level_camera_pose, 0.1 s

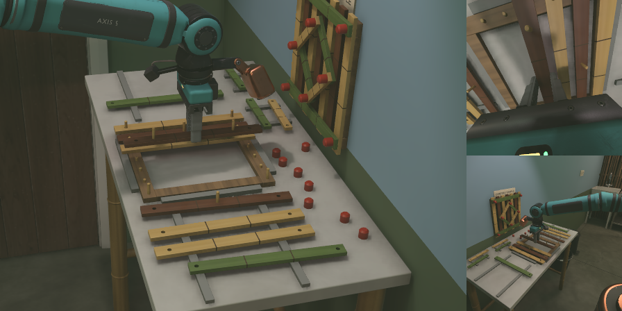R -50 789 1390, 0 100 0, -28 0 96, 25. Camera 853, 2 52 85, 100 -4 0
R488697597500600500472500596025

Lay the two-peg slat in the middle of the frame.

R487701598500600500472500596000
